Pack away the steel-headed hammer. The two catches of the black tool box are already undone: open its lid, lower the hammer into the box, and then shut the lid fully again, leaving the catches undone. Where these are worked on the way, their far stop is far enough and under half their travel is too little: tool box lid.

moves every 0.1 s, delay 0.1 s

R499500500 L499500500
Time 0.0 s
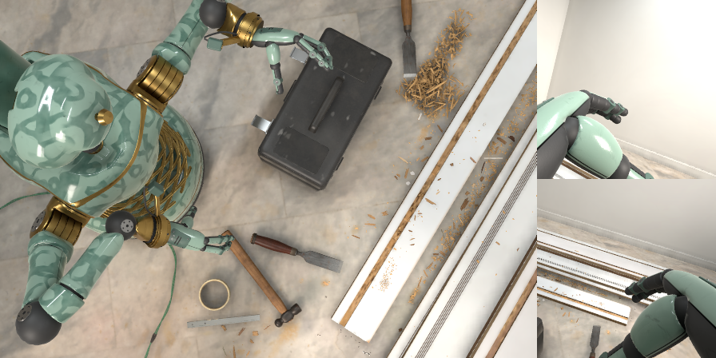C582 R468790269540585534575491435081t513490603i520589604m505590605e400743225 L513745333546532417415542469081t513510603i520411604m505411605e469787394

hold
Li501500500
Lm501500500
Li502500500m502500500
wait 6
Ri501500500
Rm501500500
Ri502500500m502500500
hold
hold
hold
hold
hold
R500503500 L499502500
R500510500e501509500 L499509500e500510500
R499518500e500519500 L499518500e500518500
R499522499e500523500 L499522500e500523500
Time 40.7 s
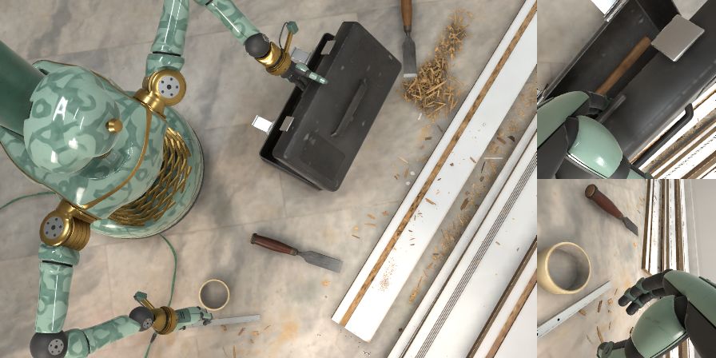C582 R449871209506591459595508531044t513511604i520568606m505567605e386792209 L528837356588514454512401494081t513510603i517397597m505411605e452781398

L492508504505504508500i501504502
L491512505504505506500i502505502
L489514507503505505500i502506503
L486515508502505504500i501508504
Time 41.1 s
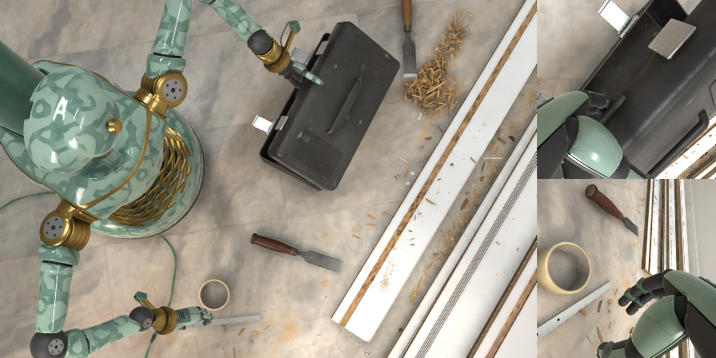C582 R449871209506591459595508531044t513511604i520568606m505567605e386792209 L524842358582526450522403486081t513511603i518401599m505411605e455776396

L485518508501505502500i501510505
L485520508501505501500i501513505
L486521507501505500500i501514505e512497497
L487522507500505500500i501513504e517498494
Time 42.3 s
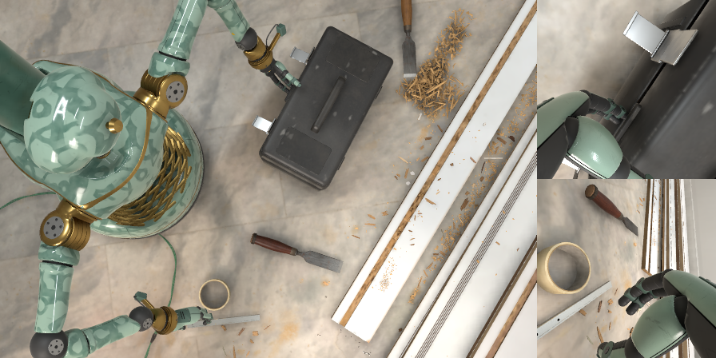C582 R449871209506591459595508531044t513511604i520568606m505567605e386792209 L513864364575528440521404482081t513511603i520418606m505411605e461781396

L496505502
L495504503
L492500504
L489498505
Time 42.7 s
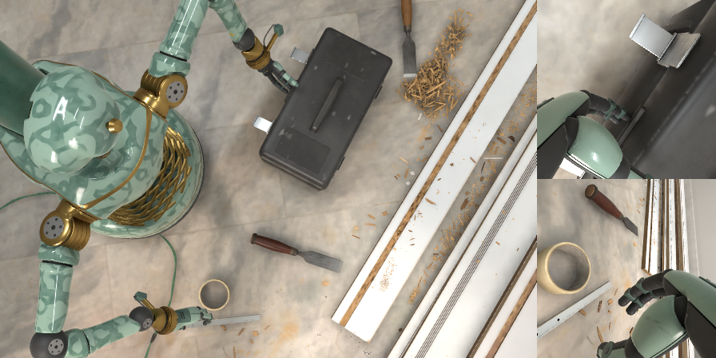C582 R449871209506591459595508531044t513511604i520568606m505567605e386792209 L511866365575528440521404482081t513511603i520420606m505411605e462783396

L492498504i500494499
Li500491498
Li500492498
Li500495499
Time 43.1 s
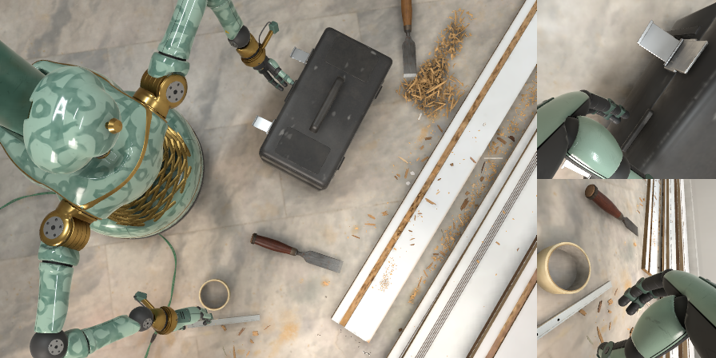C582 R449871209506591459595508531044t513511604i520568606m505567605e386792209 L509866367575528440521404482081t513511603i520413605m505411605e461781396

hold
L496499502
L491497505
L485491508
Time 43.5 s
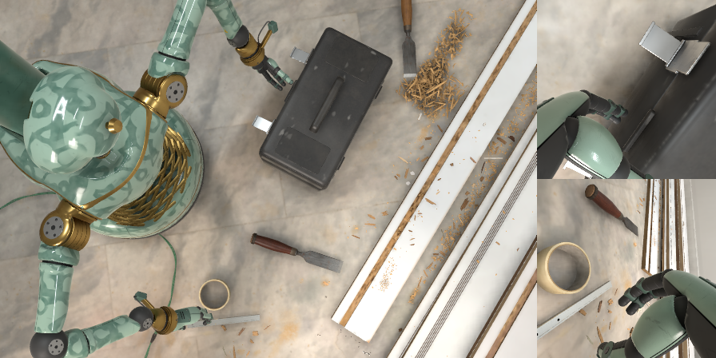C582 R449871209506591459595508531044t513511604i520568606m505567605e386792209 L507865368575528440522404482081t513511603i520412605m505411605e460780396

L479485511
L476480513
L477475513
L481474510
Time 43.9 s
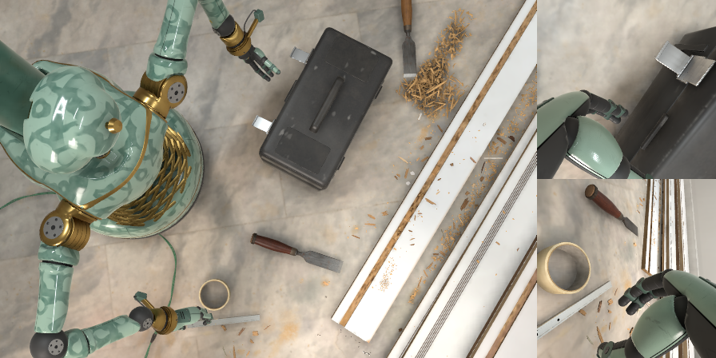C582 R449871209506591459595508531044t513511604i520568606m505567605e386792209 L497857373575528441522404482081t513511603i520412605m505411605e455769393

L487477506
L492483503e501483489
L496489501
L499495500
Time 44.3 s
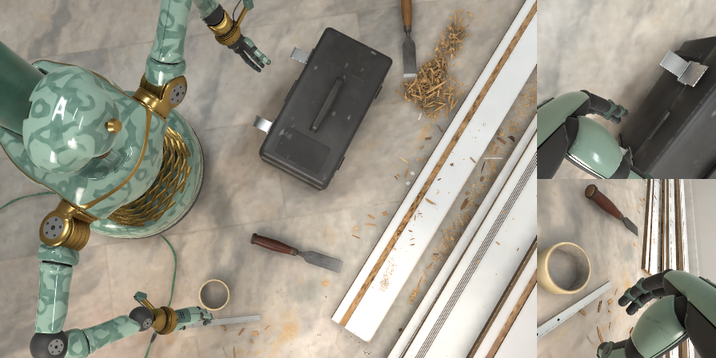C582 R449871209506591459595508531044t513511604i520568606m505567605e386792208 L493849375575528440522404482081t513511603i520412605m505411605e454761388

L500498501
hold
L500500500
hold
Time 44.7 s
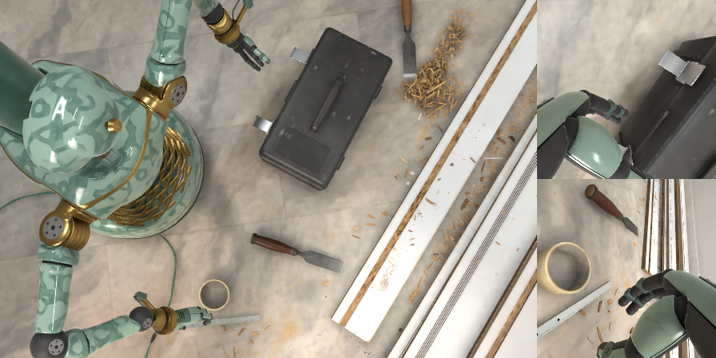C582 R449871209506591459595508531044t513511604i520568606m505567605e386792208 L493848375575528440522404482081t513511603i520412605m505411605e454761388

hold
hold
hold
hold
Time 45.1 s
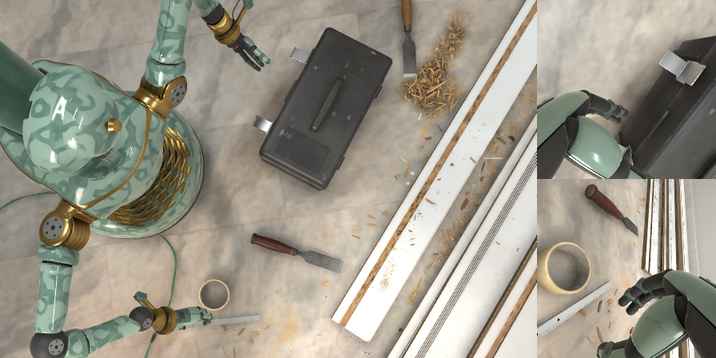C582 R449871209506591459595508531044t513511604i520568606m505567605e386792208 L493848375575528440522404482081t513511603i520412605m505411605e454761388

hold
hold
hold
hold
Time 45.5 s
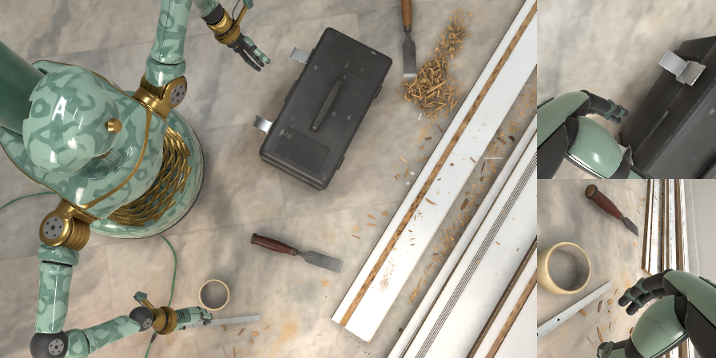C582 R449871209506591459595508531044t513511604i520568606m505567605e386792208 L493848375575528440522404482081t513511603i520412605m505411605e454761388

done
